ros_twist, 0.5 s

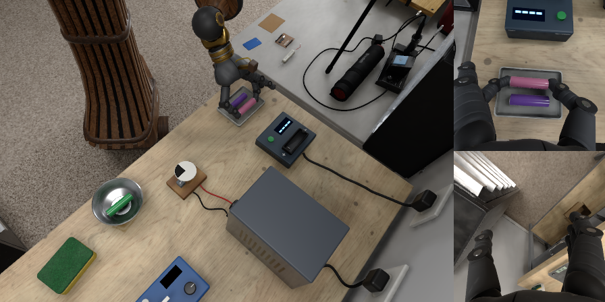R 701 -235 154, 0 0 -100, 0 100 0, 126, tips 0 -75 145, 23 74 147, 0 74 147, -23 74 147. L 468 543 19, 43 44 -79, 71 -71 0, 59, tips 0 40 141, 23 -91 139, 0 -37 143, -23 -93 137. Camera 973 423 706, -47 7 -88, 6 100 6

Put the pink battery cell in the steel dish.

right_twist: {linear: {x: -0.001, y: 0.002, z: 0.000}, angular: {x: 0.00, y: 0.00, z: 0.00}}
right_gripper: {position: 0.126}
right_thumb: {thumb_x: 0.000, thumb_y: 0.000, thumb_z: 0.000}
right_index: {index_x: 0.000, index_y: 0.000, index_z: 0.000}
right_middle: {middle_x: 0.000, middle_y: 0.000, middle_z: 0.000}
right_ring: {ring_x: 0.000, ring_y: 0.000, ring_z: 0.000}
left_twist: {linear: {x: -0.003, y: 0.003, z: 0.031}, angular: {x: 0.00, y: 0.00, z: 0.00}}
left_gripper: {position: 0.044}
left_thumb: {thumb_x: 0.000, thumb_y: 0.002, thumb_z: 0.000}
left_index: {index_x: 0.000, index_y: 0.012, index_z: 0.007}
left_middle: {middle_x: 0.000, middle_y: -0.002, middle_z: 0.001}
left_ring: {ring_x: 0.000, ring_y: 0.012, ring_z: 0.006}
